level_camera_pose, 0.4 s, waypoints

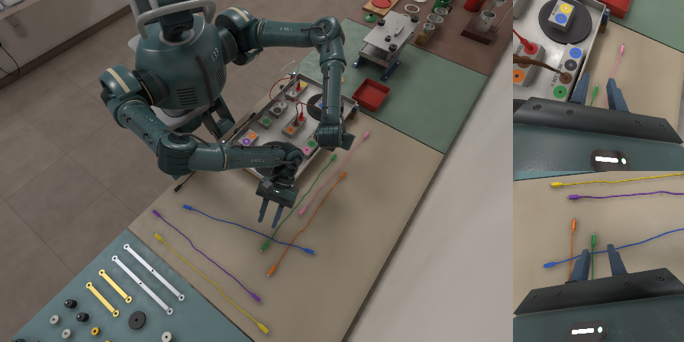R 31 847 340, -28 75 -61, -91 -1 41, 32. L 266 799 616, 35 74 57, 86 -2 -51, 32. Base. Camera 924, 0 86 52, 100 0 0
R508712335472575439409499541032 L567700404535574557586498449032 B500500500

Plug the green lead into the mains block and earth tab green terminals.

R506718323475564428405499531032 L567717402536564568589498455032
